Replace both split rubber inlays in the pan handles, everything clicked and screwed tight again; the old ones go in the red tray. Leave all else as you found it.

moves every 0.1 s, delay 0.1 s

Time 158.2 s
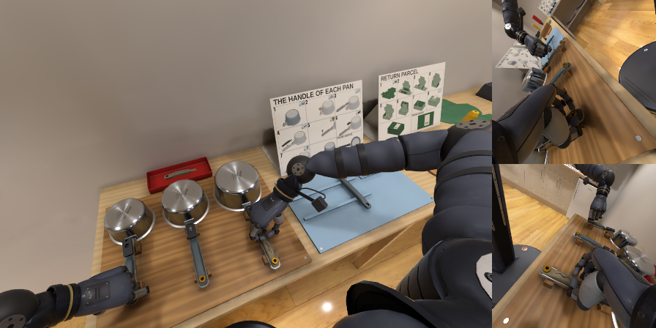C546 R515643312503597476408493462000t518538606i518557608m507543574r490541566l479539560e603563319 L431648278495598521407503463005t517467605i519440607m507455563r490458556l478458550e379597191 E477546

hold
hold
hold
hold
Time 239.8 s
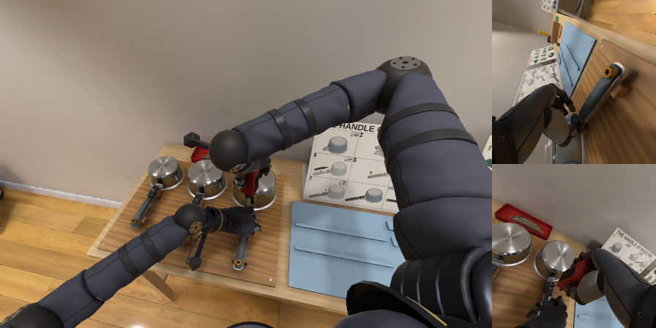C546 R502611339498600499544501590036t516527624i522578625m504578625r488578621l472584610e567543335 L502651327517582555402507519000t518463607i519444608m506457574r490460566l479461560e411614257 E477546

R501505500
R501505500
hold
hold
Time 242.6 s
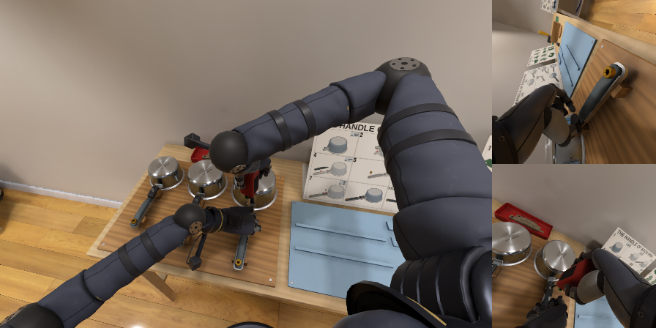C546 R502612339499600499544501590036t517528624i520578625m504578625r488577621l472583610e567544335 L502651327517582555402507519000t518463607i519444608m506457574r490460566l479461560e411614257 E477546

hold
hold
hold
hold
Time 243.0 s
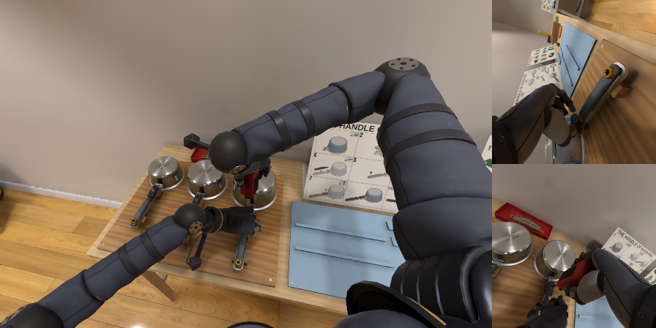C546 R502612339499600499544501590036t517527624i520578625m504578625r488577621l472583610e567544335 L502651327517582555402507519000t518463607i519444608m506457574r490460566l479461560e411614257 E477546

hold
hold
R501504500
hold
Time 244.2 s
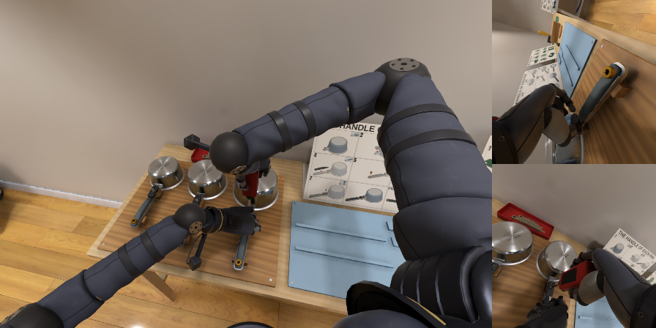C546 R502612339498600499542501591036t506527623i522575624m506580625r488582622l472583610e567544335 L502651327517582555402507519000t518463607i519444608m506457574r490460566l479461560e411614257 E477546

hold
Rt520536485m498487497
hold
R502504499499500500500t522537484r499492499 L500503500
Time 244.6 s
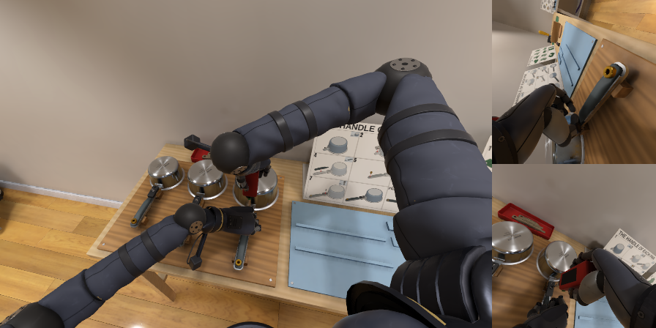C546 R502612339498600499542501591036t506527623i522575625m506580625r488582622l472583610e567544335 L502651327517582555402507519000t518463607i519444608m506457574r490460566l479461560e411614257 E477546

R502502499499494500500 L500509500
R503501499500490499500t522537484i497483496 L501513501
R502500498500487499500 L502514502
R501499498499486500500 L500514501
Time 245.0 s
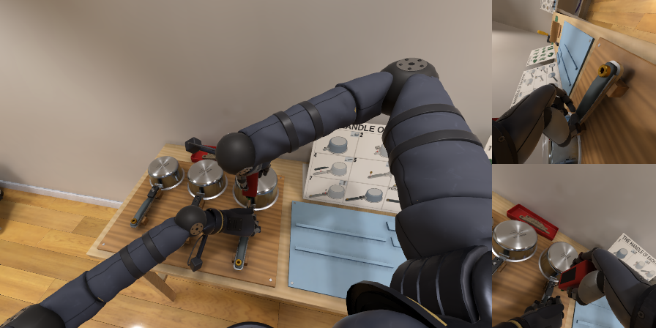C546 R502612339499600499532501595036t511527624i522576625m506580625r487580622l472583610e570544334 L502653328517582555402507519000t518463606i519444607m506457574r490460566l479461560e412614257 E477546

R501498500499486500500 L500514501t500499501i500501501
R502496501500489500500t515535484i498479496m498487497r501494500 Lt501496499i501505499m500500498r500500498l500500498
R501493501500494501500 Lt501491497i501509497m500500497r500500497
R500490501500498501500t510534484i499478495m499488497r501495500 Lt502486494i502512494m500500497l501500497
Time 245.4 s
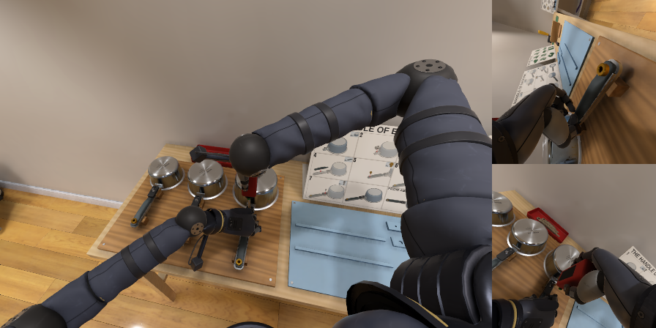C546 R503612338500600498510502599036t519528624i521579625m504579625r487577622l472583610e576544333 L502654328517581556402508519000t517463604i519444606m506456574r490460566l479461559e412615257 E477546

R499487501500499500500r501494499e502490498 Lm500500497r500500497
R498484500t500535484i500479495m501490497 Lt502492497i501508498m500500497r500500497l501499497
R497483500501500500500t500538483i500477495m501487497r501493498 Lt502494498i500507499m500500497r500500497
R498484500 Lt502495499i500506500m500500497r500500497l500500498
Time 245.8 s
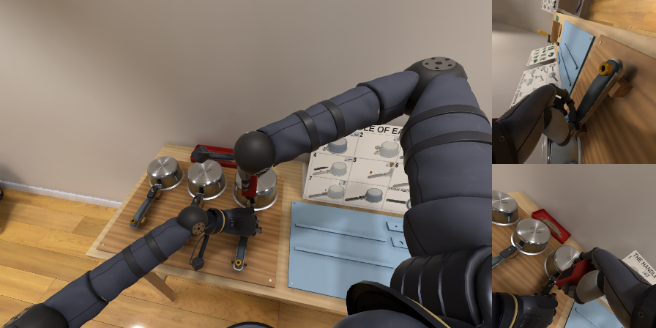C546 R503611337500600497506503600036t519527624i521579625m503578625r487576622l472583610e578542331 L503654328517582555402508519000t517458602i521447603m506456569r490460562l479460556e412615256 E477546

R501496499 Lt502496499m500500497r500500497l500500498
R501501501499501500500 Lt502497500i501504500m500500497l500500498
Lt502499501i500502501m500500497r500499498l500499498
Lt501500501i499501502
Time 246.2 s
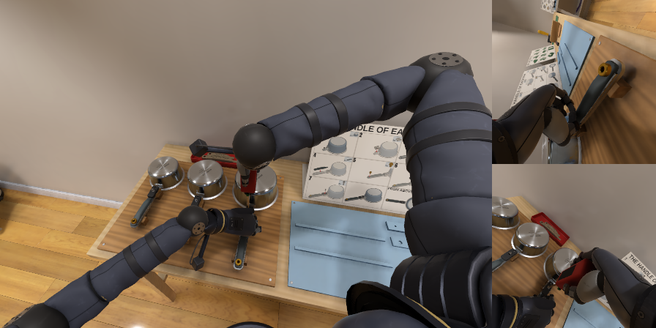C546 R502607338499600498506502600035t519528624i522579625m504578625r487575622l472583610e578541332 L503654329517581556402508519000t517458603i520447604m506456566r491460558l479460553e412615257 E477546

Lt501501502i499500502m500499498l500499499
Lt501502502m500499500r499499499
Lr499498500
R499500502 Lm500500502r499499501l500500501
R499501503
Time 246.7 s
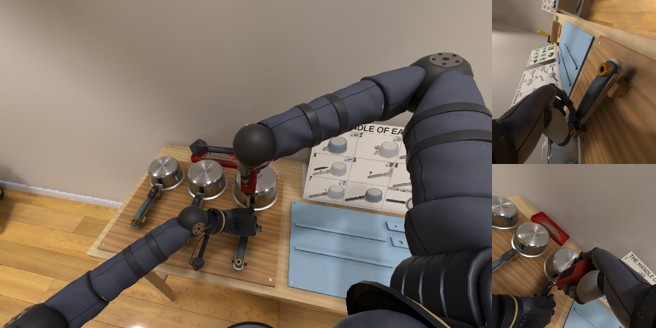C546 R502607338499600498506502600035t519528624i522579625m504578625r487575622l472583610e578541332 L503654329517581556402508519000t517458603i519447604m506455564r490458557l478459552e412615257 E477546

hold
Lt501501502
hold
Lr500500499
hold
L497504499
L496494497m500500499
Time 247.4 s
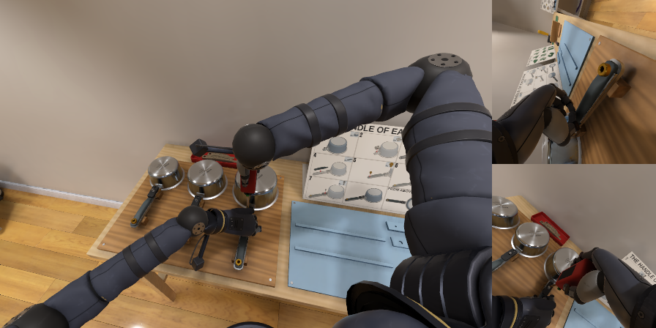C546 R502607338499600498506502600035t519528624i522579625m504578625r487575622l472583610e578541332 L503654328517581555402508519000t517458603i519447604m506456565r490458558l478459553e412615257 E477546

L493483498t501501501
L490473501t500503502i499497502m500501506r500501505l501502504
L477479505501500500500l500501504
L467492508
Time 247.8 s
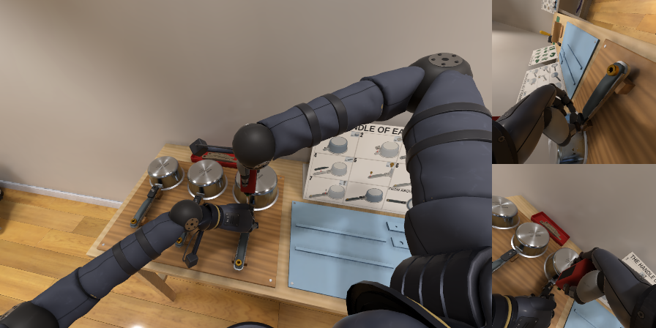C546 R502607338499600498506502600035t519528624i522579625m504578625r487575622l472583610e578541331 L499646328517582555402507519000t517461606i519445607m507457568r490459560l478460555e409612257 E477546

L476499506m500500502r500500502l500500502
R500500500 Lm500500502r500500502
Lm500500502r500500502l501500502
Lm500500502r500500502
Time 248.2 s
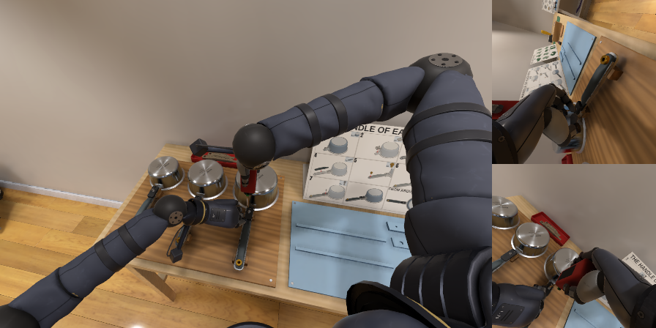C546 R502607338499600498506502600035t519528624i522579625m504578625r487575622l472583610e579541331 L491645330517582555402507519000t517462606i518443608m507457572r490459564l478460558e404609256 E477546

R500498499 L496500500m500500502
R499498498501498500500 L487500503r500501501l500501501
R492498500501497500500 L479500505r500501501
R482498503 L476499506
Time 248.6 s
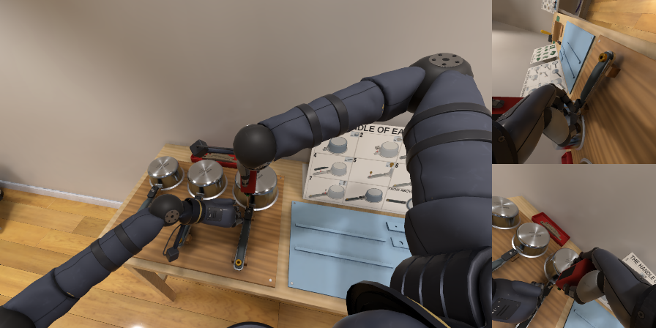C546 R502607338499600498504502600035t519528624i522578625m504578625r487575622l472583610e579541331 L488645331516582555402507519000t517462607i518443608m507457574r490460565l478461559e403609255 E477546

R470499507500499500500 L477499506
R460499509500498500500 L481500505l501500500
R453499510e456498508 L476501505
R451499511500498500500e455499506 L464500509
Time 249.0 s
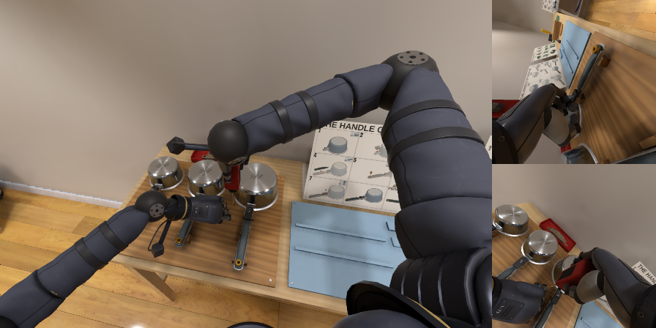C546 R488607341499600498502502600035t519528624i522578625m504578625r487575622l472583610e568541334 L479645333516582555402507519000t517462607i518443608m507457574r490460566l479461559e399607253 E477546

R450499511500498500500e454500503 L453500512
R450499511501498500500e456502501 L450500512
R451498511501498500500e455502498 L450500512
R451498511500498501500e457503496 L450499513
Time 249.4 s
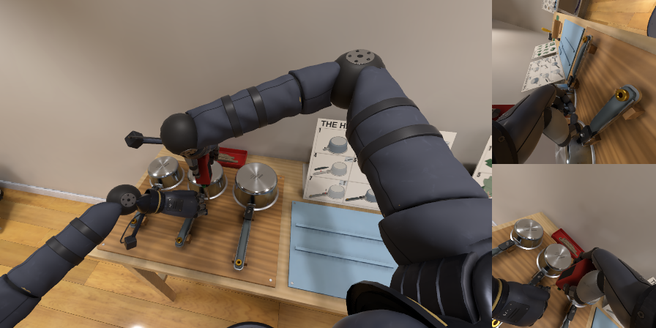C546 R467607346500600498499502600035t519528624i522578625m504578625r487575622l472583610e548541336 L459645338516582556402507519000t517462607i518443608m507457574r490460566l479461559e393604250 E477546

R451499511500498501500e458506494 L450499513
R451499511e457506491 L450500513
R451499512501498500500i498476495r501495499e456506488 L450500513
R451498512e456507485 L450499513500500500500
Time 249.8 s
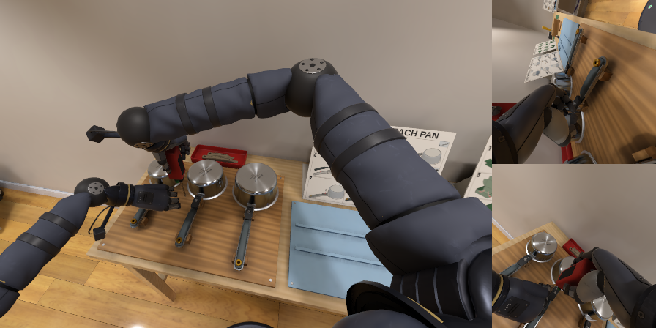C546 R446607351500600498497502600035t519528624i522578625m504578625r487575622l472583610e529543333 L437645344516582556402507519000t517462607i518443608m507457574r490460566l479461559e390601249 E477546

R453498511501498500500 L452501512
R455498510501498501500e460519482 L455503511
R462498509e464524482 L466506509
R473500507500499500500e473522484 L482513505
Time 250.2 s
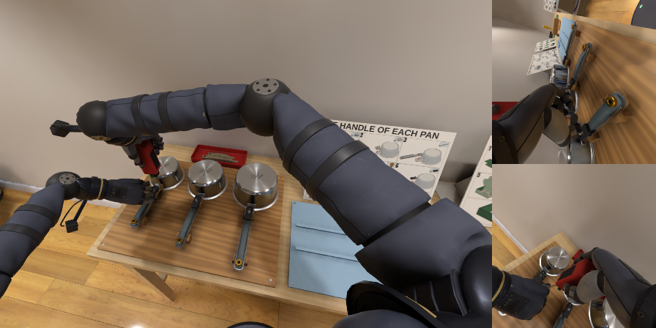C546 R426607355500600498494502600035t519528624i520579625m504578625r487575622l472583610e511548326 L417646349517581556402507519000t517462607i518443608m507457574r490460566l479461559e390597253 E477546

R485499505e484513490 L494514502e505501504
R495498502 L499507500e503500502
hold
R501498500501500501500
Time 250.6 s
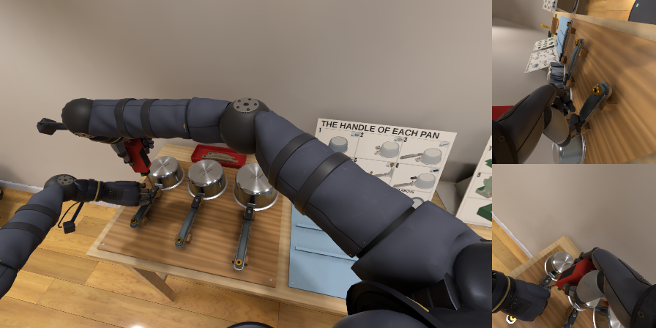C546 R420607357500600497493503600035t519528624i520579625m504578625r487575622l472583610e502554321 L414650350516582556402507519000t517462607i518443608m507457574r490460566l479461559e392597255 E477546

hold
hold
hold
hold
hold
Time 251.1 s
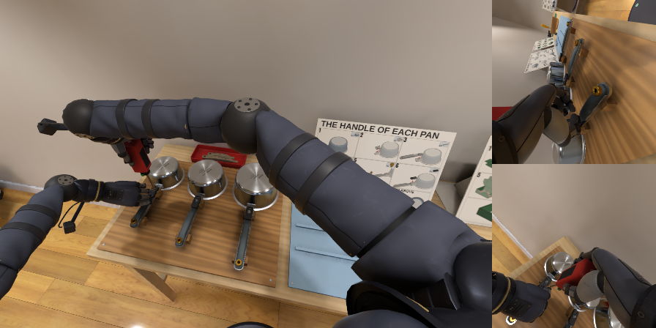C546 R420607357500600498493502600035t519528624i520579625m504578625r487575622l472583610e503554321 L414650350516582555402507519000t517462607i518443608m507457574r490460566l479461559e392597255 E477546

hold
R500498499
R500497498 L501499499
hold
R501498499
hold
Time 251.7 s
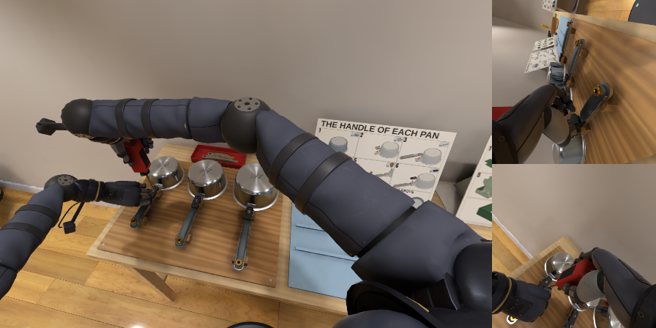C546 R420607357500600498493502600035t519528624i520579625m504578625r487575622l472583610e503554321 L414650349516582555402507519000t517462607i518443608m507457574r490460566l479461559e392597255 E477546

hold
R495501504
R491503508
R490505507t500537483
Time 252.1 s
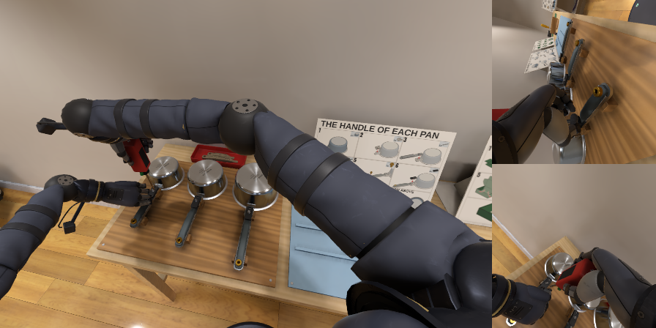C546 R418607358500600498493502600035t519528624i520579625m504578625r487575622l472583610e502554321 L414650349516582555402506519000t517462607i518443608m507457574r490460566l479461559e391597255 E477546

R492505505
R496503502
hold
hold
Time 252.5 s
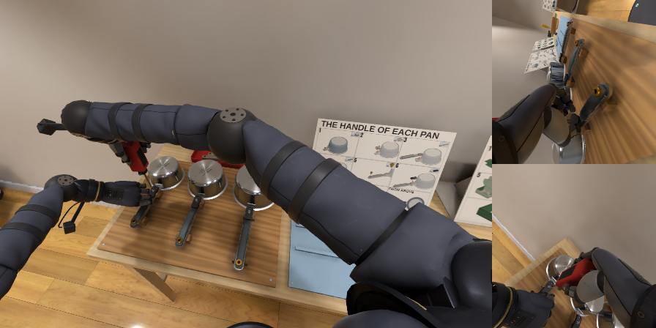C546 R416609360500600498493502600035t519528624i520579625m504578625r487575622l472583610e497556317 L414650349516582555402507519000t517462607i518443608m507457574r490460566l479461559e392597255 E477546

hold
R500501500
R500504500
R500507499
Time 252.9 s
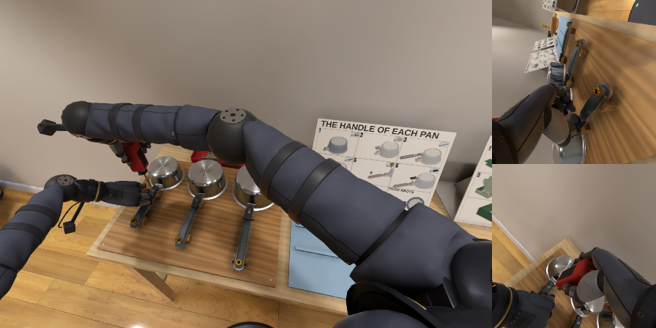C546 R416610360500600498493502600035t519528624i520579625m504578625r487575622l472583610e497556317 L414650349516582555402507519000t517462607i518443608m507457574r490460566l479461559e392597255 E477546

R500509499
R501511499500500500500
hold
R501509500
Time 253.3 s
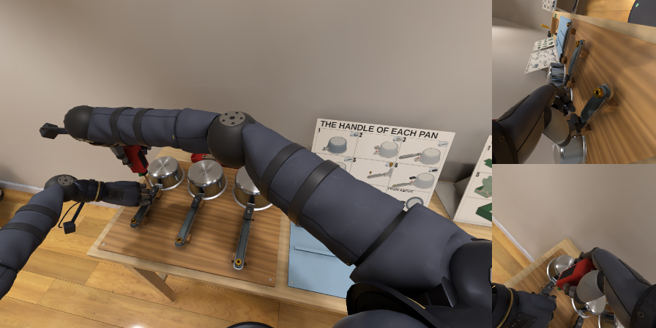C546 R415611361499600499493501600035t519528624i520579625m504578625r487575622l472583610e496558318 L414650350516581556402506519000t517462607i518443608m507457574r490460566l479461559e391598256 E477546

R500508501
hold
hold
R501507499t499537484i500476495r502496500
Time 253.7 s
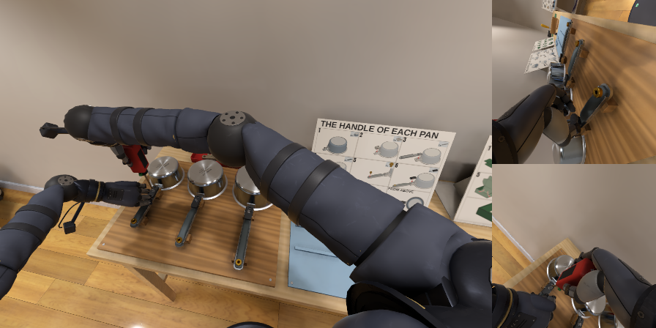C546 R415611361499600499493501600035t519528624i520579625m504578625r487575622l472583610e497558317 L414650350516582556402506519000t517462607i518443608m507457574r490460566l479461559e391598255 E477546

hold
hold
hold
hold
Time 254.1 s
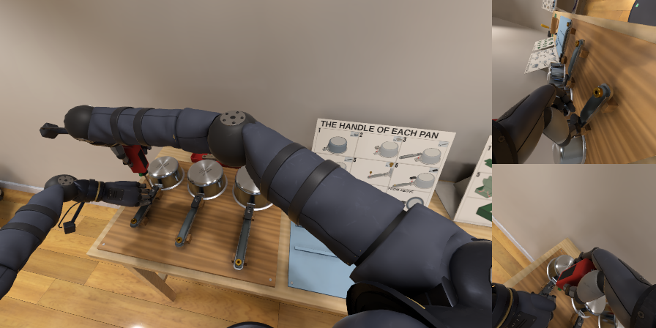C546 R415611360499600499493501600035t518528624i521578625m504578625r487576622l472583610e497558317 L414650350516582556402506519000t517462607i518443608m507457574r490460566l479461559e391597255 E477546

hold
hold
hold
hold
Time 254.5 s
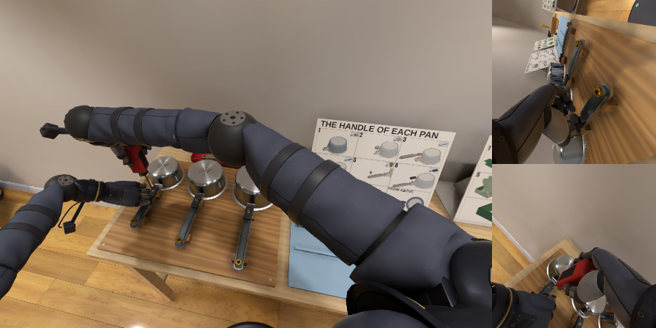C546 R416611360499600499493501600035t518528624i521578625m504578625r487576622l472583610e497558317 L414650350516582556402506519000t517462607i518443608m507457574r490460566l479461559e391597255 E477546

hold
hold
hold
hold
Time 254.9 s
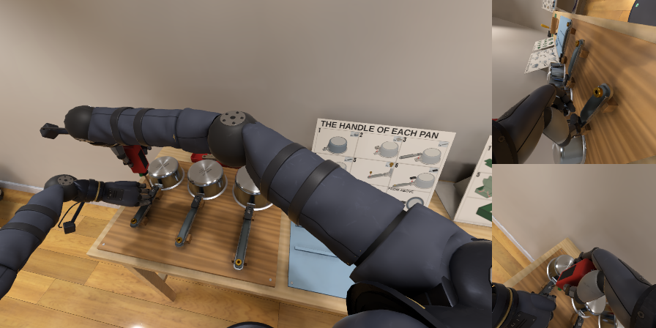C546 R416611360499600499493501600036t518528624i521578625m504578625r487576622l472583610e497558317 L414650350516582556402506519000t517462607i518443608m507457574r490460566l479461559e391597255 E477546

hold
hold
Rt501538483m500487497r501494499
hold
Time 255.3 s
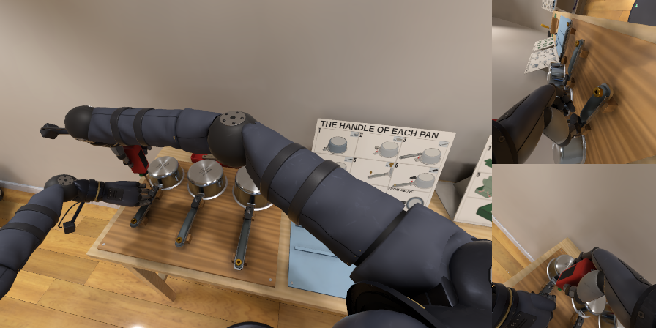C546 R416611360499600499493501600036t518528624i521578625m504578625r487576622l472583610e497558317 L414650350516582556402506519000t517462607i518443608m507457574r490460566l479461559e391597255 E477546

hold
hold
hold
R500506499
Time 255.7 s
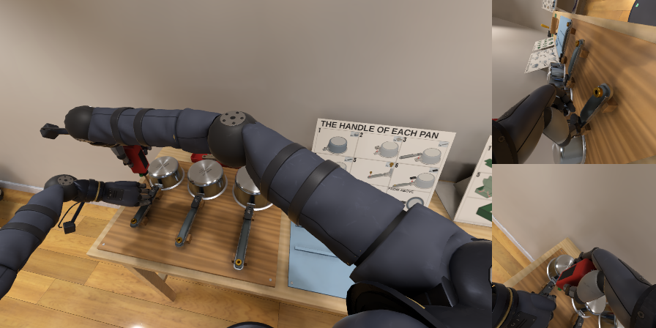C546 R416612360499600499493501600035t518528624i521578625m504578625r487576622l472583610e497558317 L414650350516582556402506519000t517462607i518443608m507457574r490460566l479461559e391597255 E477546

hold
hold
R501506500
hold
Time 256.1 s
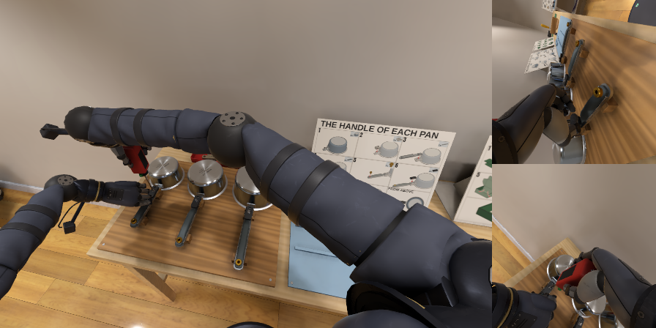C546 R415612360499600499493501600035t518528624i521578625m504578625r487576622l472583610e497558317 L414650350516582556402506519000t517462607i518443608m507457574r490460566l479461559e391597255 E477546

hold
Rt502538483
hold
hold
